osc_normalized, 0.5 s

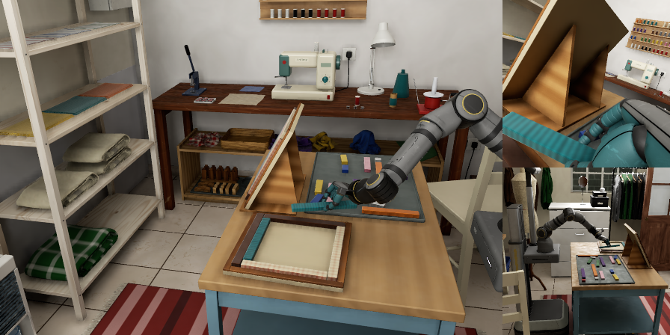R 591 9 70, 57 -8 -82, 25 -93 27, 9, tips 13 24 104, 13 55 105, 5 37 53. Base. Camera 539 1178 702, 21 -89 -40, -98 -21 -3

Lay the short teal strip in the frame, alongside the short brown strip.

[0.283, 0.269, -0.100, -0.061, -0.008, -0.359, 1.00, 0.007, 0.007, 0.001, 0.000, 0.000, 0.000, 0.000, 0.006, -0.006, 0.000, 0.000, 0.000]
